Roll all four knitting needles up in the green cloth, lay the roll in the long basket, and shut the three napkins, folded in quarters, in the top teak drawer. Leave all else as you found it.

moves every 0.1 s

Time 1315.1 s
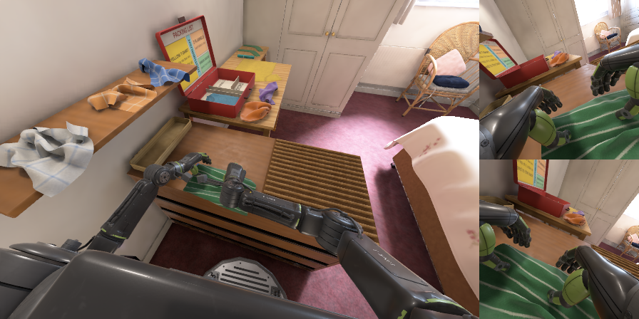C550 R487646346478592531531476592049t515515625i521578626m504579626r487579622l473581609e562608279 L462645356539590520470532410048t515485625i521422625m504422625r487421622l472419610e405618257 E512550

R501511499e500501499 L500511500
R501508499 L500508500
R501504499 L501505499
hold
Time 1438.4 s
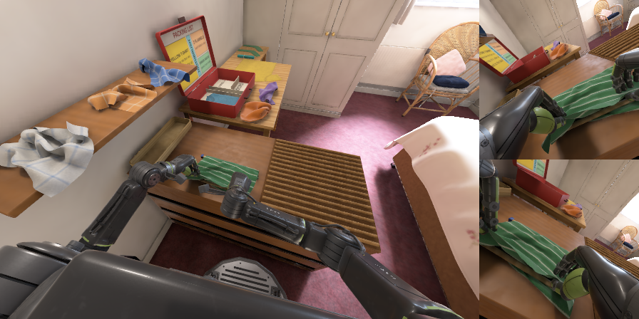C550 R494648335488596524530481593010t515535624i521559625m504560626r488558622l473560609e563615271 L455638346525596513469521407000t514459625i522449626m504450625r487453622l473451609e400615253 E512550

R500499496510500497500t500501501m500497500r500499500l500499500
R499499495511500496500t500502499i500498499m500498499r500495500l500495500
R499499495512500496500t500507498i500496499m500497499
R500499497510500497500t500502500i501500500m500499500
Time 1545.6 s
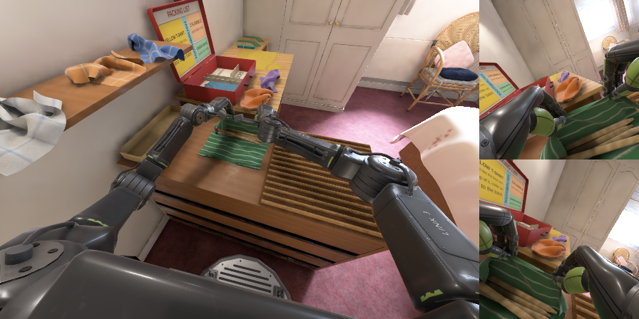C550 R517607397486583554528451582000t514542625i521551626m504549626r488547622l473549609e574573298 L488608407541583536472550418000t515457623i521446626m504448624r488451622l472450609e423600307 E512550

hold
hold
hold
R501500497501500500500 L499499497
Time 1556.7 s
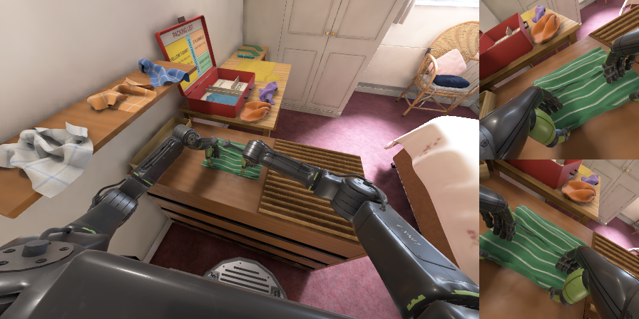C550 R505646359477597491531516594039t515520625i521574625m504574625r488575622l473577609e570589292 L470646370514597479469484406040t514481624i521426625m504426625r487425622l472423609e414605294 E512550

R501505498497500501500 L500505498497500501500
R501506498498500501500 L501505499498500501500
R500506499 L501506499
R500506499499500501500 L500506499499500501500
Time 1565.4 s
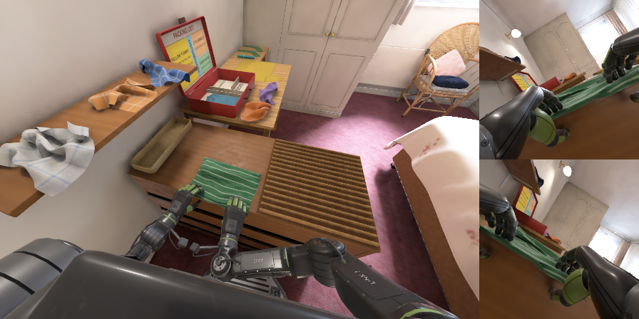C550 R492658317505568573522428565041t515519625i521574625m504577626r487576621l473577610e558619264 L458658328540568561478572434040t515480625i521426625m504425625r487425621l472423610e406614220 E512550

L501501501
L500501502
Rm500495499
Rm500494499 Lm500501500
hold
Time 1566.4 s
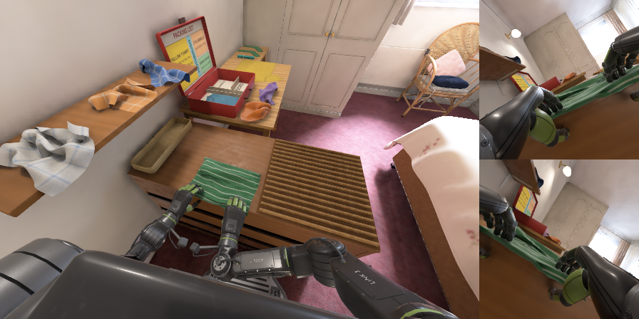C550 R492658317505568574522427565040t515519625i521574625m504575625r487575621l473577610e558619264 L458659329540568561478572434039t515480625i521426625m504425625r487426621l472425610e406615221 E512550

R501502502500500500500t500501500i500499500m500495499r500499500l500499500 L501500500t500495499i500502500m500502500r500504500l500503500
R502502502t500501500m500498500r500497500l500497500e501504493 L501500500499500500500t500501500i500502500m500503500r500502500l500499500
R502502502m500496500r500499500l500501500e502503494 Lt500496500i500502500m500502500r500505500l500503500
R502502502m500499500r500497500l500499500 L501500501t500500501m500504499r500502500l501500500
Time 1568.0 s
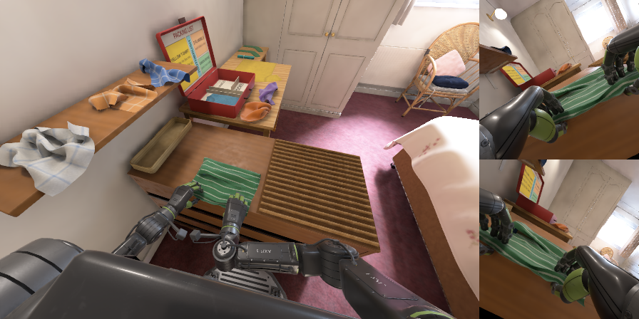C550 R493656318499583555527447581024t516531623i521566625m504573625r487572622l473567610e563620263 L458656328536580549474559423020t515468623i521436624m504431625r488432622l472435609e399611224 E512550

L501500501499500500500t500497499r500501500
R502502501r500499500 Li500501500
hold
R501502500501500500500 L501501500502500499500l500501500
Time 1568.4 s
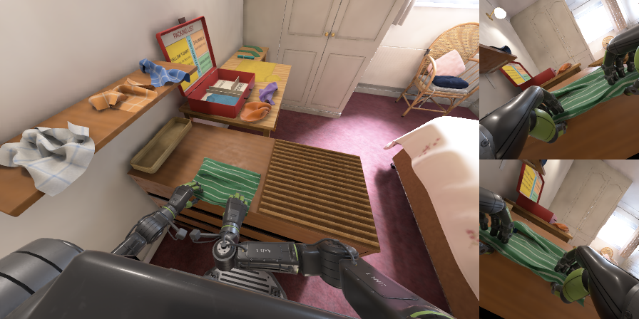C550 R493656318499583555527447581024t516531623i521565624m504573625r487572622l473567610e563620263 L458656328536580548474558423018t515468623i521437624m504431625r488433622l472435609e399610224 E512550

R501502499503500500500 L501502499504500499500
R501503498505500499500e497500501 L501502499505500498500m500503499r500501500
R500503498506500498500 L500502498507500497500
R500503498506500498500 L500502498508500497500
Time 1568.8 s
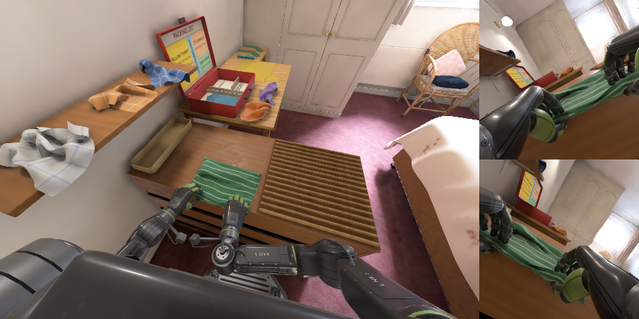C550 R493657317500579561525441576023t516532623i521566624m504573625r487572622l473567610e562620263 L457657328538574555476565428017t515466623i521437624m504432625r488433622l472436609e402612222 E512550

R500502497507500498500r500498500 L500501498508500498500
R499502496507500498500 L500501498508500498500
R499502496507500498500t500501500m500498499e494505493 L500501498507500497500t500499500r500501500
R500501497506500498500t500502500i500498500m500498499r500498499e496506490 L500500498506500498500
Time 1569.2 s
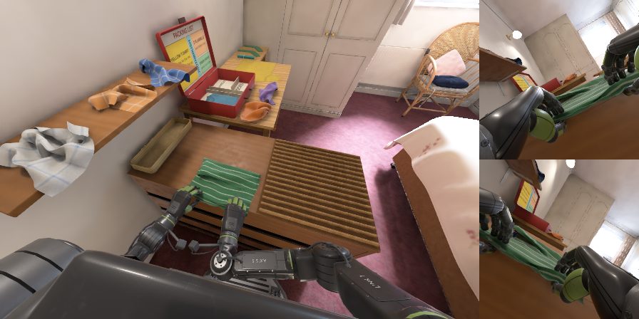C550 R491657318503572569523432570021t516533623i521566624m504571625r487570622l473567610e559621263 L456657329541566563479574436015t515465622i521437624m504433625r488434622l472436609e405613221 E512550

R500500497505500498500 L500500498505500499500t500499500i500501500
R500500498504500499500t500503500i500497500m500498500l500499500 L500500498504500499500t500498500i500502500m500502500r500501500
R500500498504500499500t500504499i500496499m500498500 L501499499503500499500t500498500r500501500l500501500
R500499498504500499500t500502499l500498500e497503494 L501498499502500499500t500498500i500502500
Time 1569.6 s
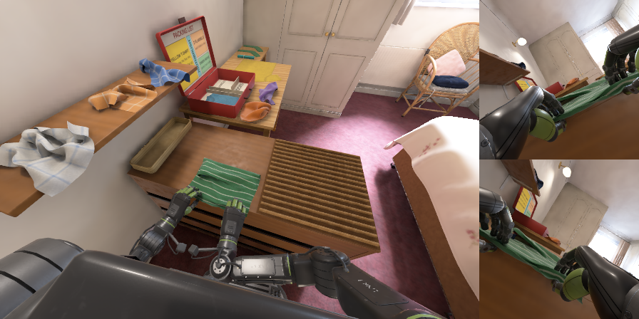C550 R491657317505567574521427565016t516536623i521565625m504569624r487569621l473566610e557622260 L456657328542561567480578441011t516464623i521439624m504435625r488435622l472437609e407614220 E512550

R499498498503500499500m500498500e498504492 L500497499502500499500t500498500m500502500r500501500l500502500
R500497498503500499500e498503495 L500497498t500498500i500502500
R500497499503500500500e499501498 L500497499501500500500t500498500m500502500r500501500l500502500
R500497499502500500500t500501500e499501497 L500497499i500502500r500501500
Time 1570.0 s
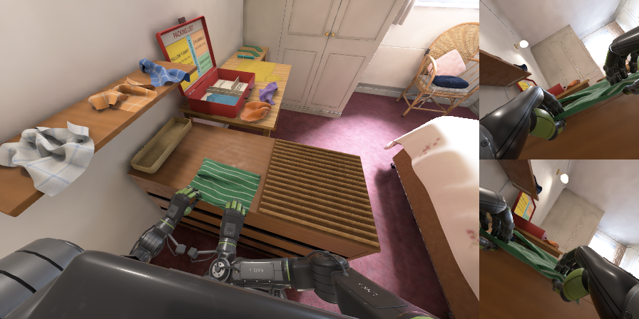C550 R492656314506563577520424561013t516537622i521562624m504567624r487569621l473565610e558624256 L457656326543559568481580443007t516461623i521441624m504437625r488436622l472439609e408614217 E512550

R501497500e500502495 L501497500t500498500i500502500m500502500l500502500
R501497500 L501497500499500500500r500501500
R501497500498500500500i500499500l500499500 L501497501498500501500t500498500i500502500m500502500l500502500
R501497500496500501500 L501497501495500502500r500501500
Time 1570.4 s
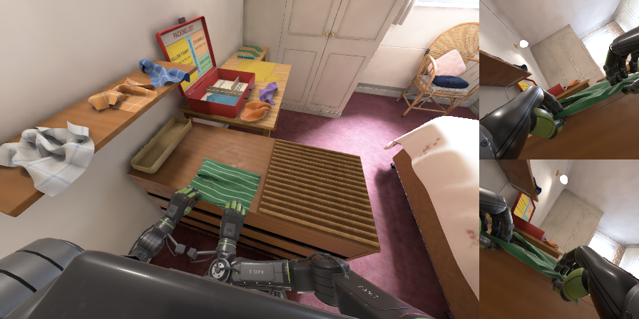C550 R491655314506564577520424561012t516538622i521562624m504567624r487569621l473565610e558624255 L457655325543561567480579442003t516459623i520443624m504439625r488437622l472441609e407614217 E512550

R501497501495500502500 L501496501493500502500t500498499i500502500m500502500l500502500
R501497501494500502500m500499500 L501496501492500502500t500498499r500501500
R501497501494500502500 L501496502492500503500i500502500m500502500
R501497501495500502500 L501497501493500503500t500498500r500501500
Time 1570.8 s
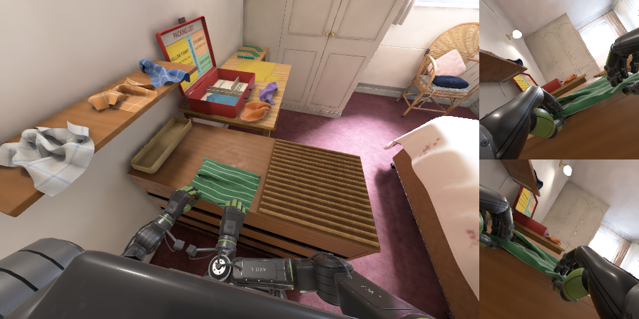C550 R492654314504570571522430568011t516538622i521561624m504566624r487569621l473564610e560624255 L457654326540569560478571433000t516458622i521444625m504441625r488438622l472443609e403611218 E512550

R501498500496500502500 L501497500495500502500l500501500
Rt500501500 L501498500497500501500i500502499r500501500
R501499500499500500500i500499500 Lt500497499i500503499m500501500l501502500
Lr500501500
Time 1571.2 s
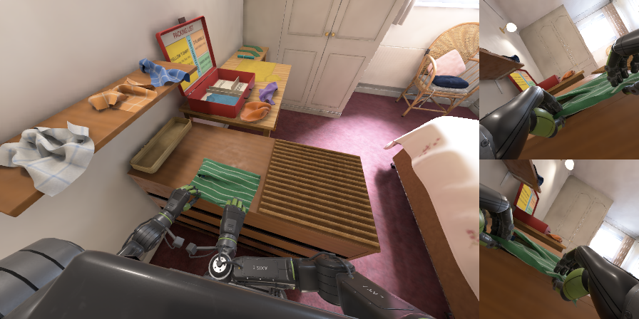C550 R491653315503573569523433570011t516538622i521561624m504566624r487569621l473564610e559624257 L456653327539573556477567429000t516457622i521444625m504442625r488439622l472444609e401610220 E512550

Rl499499500
Lr500501500
hold
R500500501 Lr500501500
hold
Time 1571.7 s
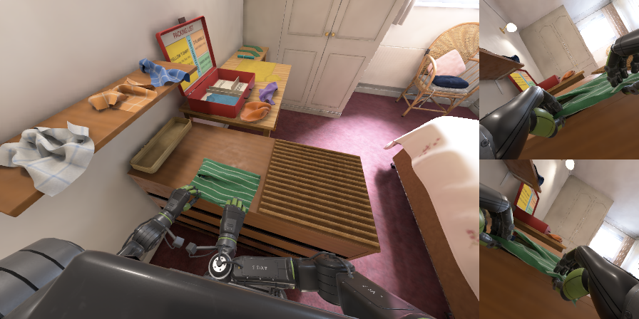C550 R491653316503573569523433570010t516538622i521560624m504566624r487569621l472563610e559624257 L456653327539573556477567430000t516457622i521444625m504443625r488440622l473445609e401610220 E512550

R501500501 Lr500501500
R501500501
hold
Lr500501500
hold
R500497500498500501500 L501497501498500501500
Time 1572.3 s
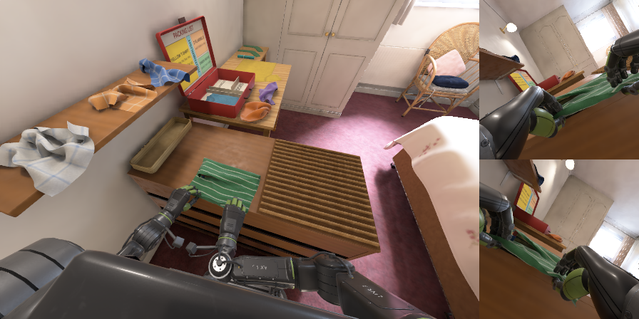C550 R491653316503573569523433570010t516538622i521560624m504566624r487569621l472563610e559624257 L456653327539573556477567430000t516457622i521444625m504443625r488442622l473445609e401610220 E512550

R500494500495500502500 L501494500495500502500r500501500
R501492500493500502500 L501492500493500502500
R501491500492500503500 L501491500492500502500
R501490500491500503500 L501490500491500503500r500501500
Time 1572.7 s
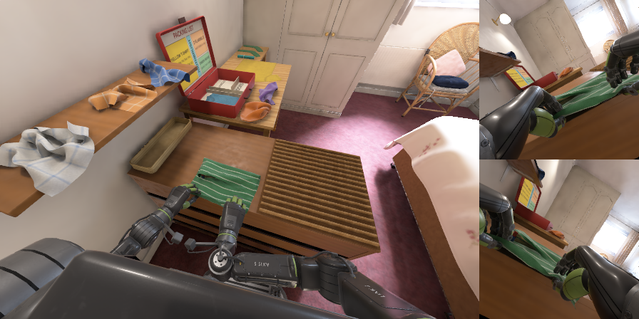C550 R490651316501579561525441576010t516538622i521560624m504566624r487569621l472563610e560623257 L456650327537579549475559424000t516457622i521444625m504443625r488443622l473445609e397607222 E512550

R501489499491500503500 L500489500491500504500
R501489500491500503500t500502500i500499500m500499500 L500489500491500503500
R501490500492500503500t500501500e500498505 L501490500492500503500m500501500r500501500
R501492500493500502500 L502491500493500502500
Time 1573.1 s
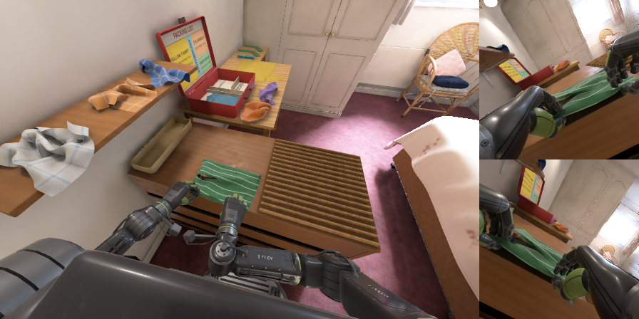C550 R490647315497586550528452584008t516540622i521559624m504565624r487569621l472563610e561623258 L455646326533586538472548416000t516457622i521444625m504443625r488444622l473445609e391603227 E512550

R501494500495500502500m500499500l500499500 L501493500494500502500
R500496500497500501500 L501496499i500504499r500501500
Lt500497499
Ll500501500
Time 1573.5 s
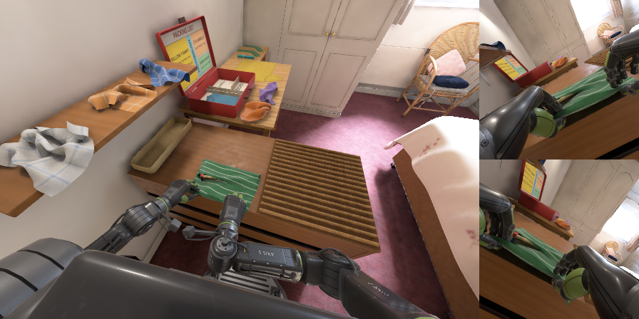C550 R490645314495589545528457586007t516539622i521559624m504564624r487569621l472562610e561622259 L456645326531589534472543414000t516457622i521444625m504444625r488445622l473445609e388602229 E512550

Rt500501500i500499500l500499500 Lr500501500
Rt500504499i500498500m500499500
Rt499497503i500500502m500497501r500496501l500494500
Ri500500502m500497501l500494500 Lr500501499
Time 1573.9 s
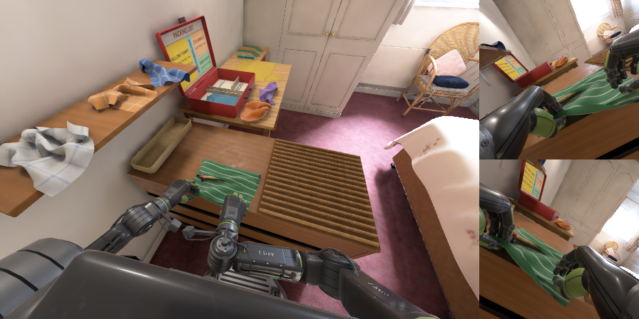C550 R490645314496589546528457586005t516541622i521558625m504563625r487568621l472560610e561622259 L456645326531589534472543414000t516457622i521444625m504444625r488446622l473446609e388602229 E512550

Rt499498502i500498501m500496501r500496500l500493499
Rt500499500i500499500m500499500r500493500l500500499
R500499499501500500500t500498500m500497500l500505500 Lr500499500
R500500497503500500500t500494500i500505500m500502500r500499500l500509500
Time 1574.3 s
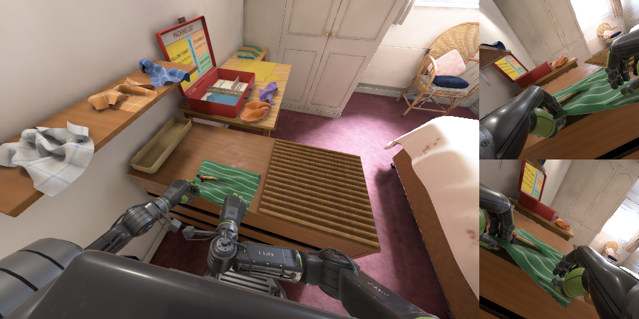C550 R490645314496589546528457586007t515537624i521558626m504560625r487560622l472557609e561623259 L456645326531589534472543414000t516457622i521444625m504444625r488446621l473446609e388602229 E512550

R499501495505499500500i500504500m500502500r500502500l500507500
R499501495506499500500t500496500i500504500m500503500r500504500l500505500
R498501494507499499500t500495500i500505500m500504500r500505500l500505500
R498501494507500499500l500504500 Lr500499500
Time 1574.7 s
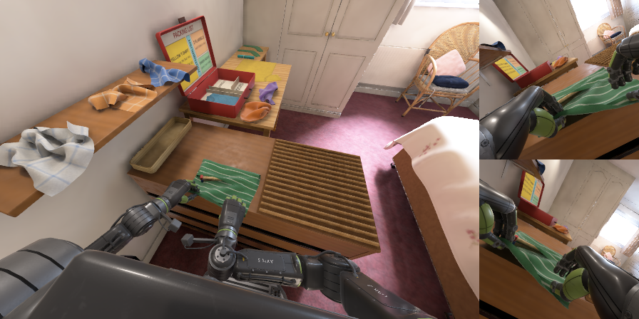C550 R489645312496584554527449582018t515531624i521563626m504563625r487564622l472566609e561623257 L456645326531589534472543414000t516457622i521444625m504444625r488446621l473446609e388602229 E512550

R499502495507500499500t500493500i500506500m500506500r500506500l500506500
R499502496507499499500t500496500i500503500m500504500r500503500l500504500
R500503497507499498500t500495500i500505500m500505500r500505500l500505500
R500505498508500498500m500504500
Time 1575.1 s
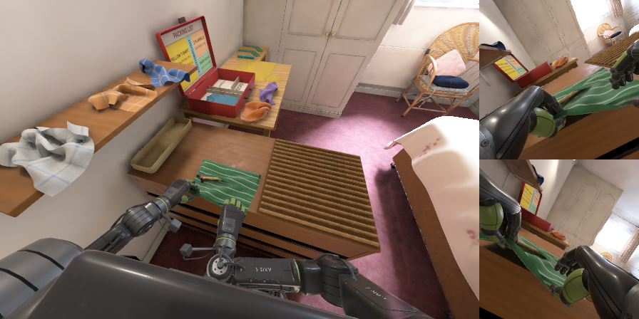C550 R488646311497579562525441577028t515525624i521568626m504568625r487569622l472571609e561624256 L456645326531589534472543414000t516457622i521444625m504444625r488445621l473446609e389602229 E512550

R500507498508500498500t500495500i500505500m500505500r500505500l500505500e495500500
R500509497508500497500
R500510498509500497500t500496500i500504500m500504500r500504500l500504500
R500511499508500497500t500496500i500503500m500503500r500503500l500503500e494504492
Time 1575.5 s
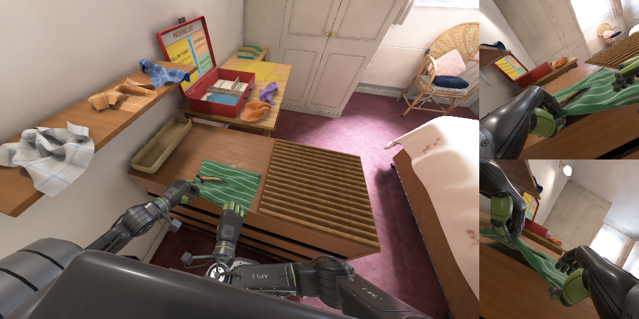C550 R488650310501569572522430567040t515520624i521574626m504574626r487575622l472577609e559624255 L456645326531589534472543414000t516457622i521444625m504444625r488445621l473446609e389602229 E512550

R500509499507500498500t500496500i500504500m500503500r500504500l500503500
R500507499507500498500i500502500r500502500
R501504501506500498500t500499500
R503502504505500499500i500499500r500499500
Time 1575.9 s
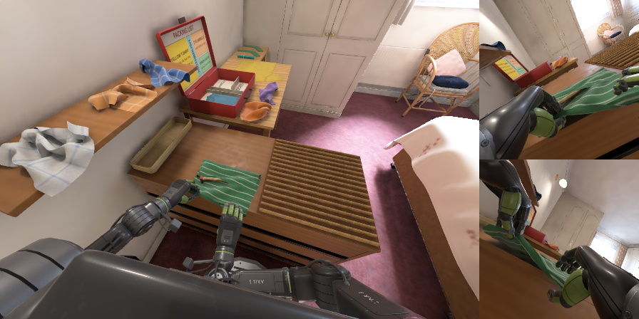C550 R489653308503561579520422559046t515516624i521577626m504577626r487578622l473580609e558626251 L457645324531589534472543414000t516457622i521444625m504444625r488445621l473446609e389602228 E512550

R504501507504500499500
R504502510504500498500t500501500m500499500l500499500
R504501511504500498500
R504500511504500499500i500499500r500499500l500499500
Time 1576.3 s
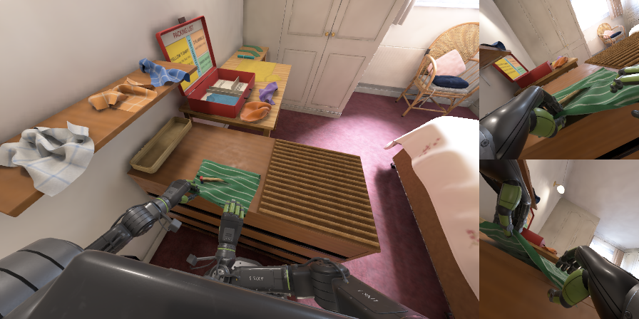C550 R489653313504556583518418555045t515517624i521577626m504577626r487577622l473579609e557625255 L456645326531589534472543414000t516457622i521444625m504444625r488445621l473446609e389602229 E512550

R504500510503500500500t500501500m500499500
R503500508502500500500
R502500505
hold
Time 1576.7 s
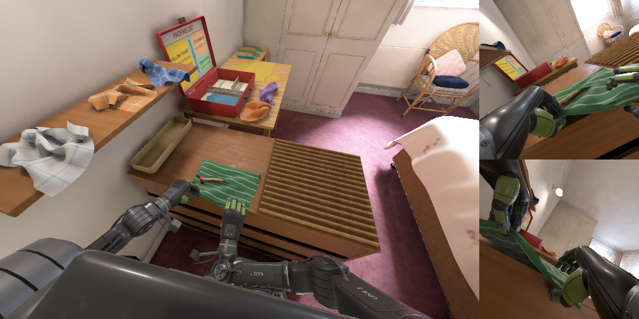C550 R490653317505553585517416551043t515517624i521576626m504576626r487576622l473579609e556624256 L456645326531589534472543414000t516457622i521444625m504444625r488445621l473446609e389602229 E512550

hold
hold
R501500501t500502500i500498500m500499500r500498500l500497500
R502502502t501508499i500495499m500497499r500495500l500495500
R502502503499500500500t500502500i500498500m500499500
